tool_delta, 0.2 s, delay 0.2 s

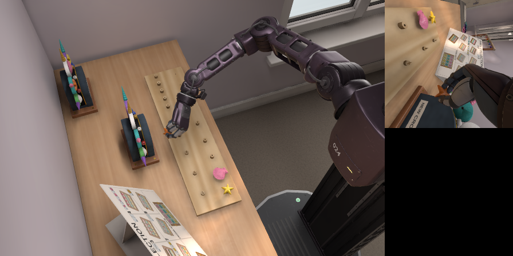R -73 1085 676, -64 75 -17, 22 -3 -97, 13, tips 14 20 105, 21 46 106, 5 44 106, -8 36 49, -18 34 44. Base. Camera 1215, 0 84 54, 100 0 0

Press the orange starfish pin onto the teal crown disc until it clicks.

R468519507496469484487t500509498i499496498m500494497r500499501l500500500 B500500500
